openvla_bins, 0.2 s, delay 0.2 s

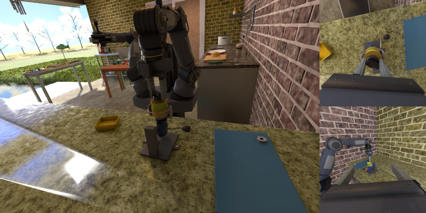R -307 -369 799, 48 42 -77, -88 26 -40, 110. L -5 -39 504, 11 89 45, 78 20 -59, 37. Base. Camera 385, -11 -89 -45

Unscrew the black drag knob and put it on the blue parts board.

128 128 128 128 128 128 255 128 128 128 128 128 128 114 128 128 128
